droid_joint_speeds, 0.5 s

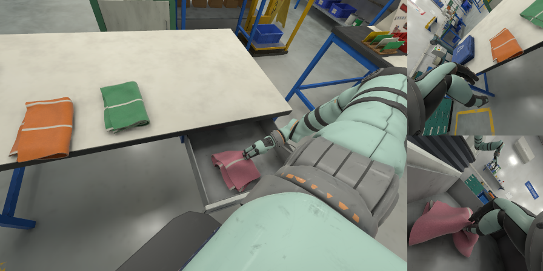R joints -10 96 -55 92 -3 73 -4, 193 -440 725, 19 40 -90, 37 82 44, 3, tips 12 29 105, 18 44 105, 2 44 106. L joints 51 74 -18 139 104 -118 105, 430 239 1003, 0 0 -100, -100 0 0, 40, tips 13 -13 104, 18 -65 105, 3 -66 105. Torso joints 199. Base. Head -43 49. Camera 140 -54 1307, 34 -45 -83, -67 -73 12

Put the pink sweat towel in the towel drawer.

[0.01, -0.09, -0.04, -0.21, -0.11, 0.04, 0.02, 1.00, 0.000, 0.000, 0.000, 0.000, 0.000, 0.000, 0.000, 0.000, 0.000, 0.00, 0.00, 0.00, 0.00, 0.00, 0.00, 0.00, 0.50, 0.000, 0.000, 0.000, 0.000, 0.000, 0.000, 0.000, 0.000, 0.000, 0.000, 0.000, 0.000, 0.000, 0.00, 0.00]
